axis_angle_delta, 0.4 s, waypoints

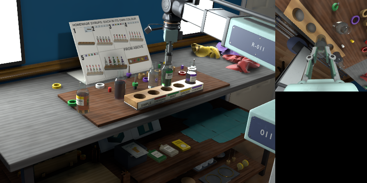R -58 -642 178, 0 0 -100, -66 -75 0, 24. Base. Camera 900 277 588, -60 -69 -39, -77 64 5

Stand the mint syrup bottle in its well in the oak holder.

position: -0.3 0.3 -2.0; gripper: 0.0
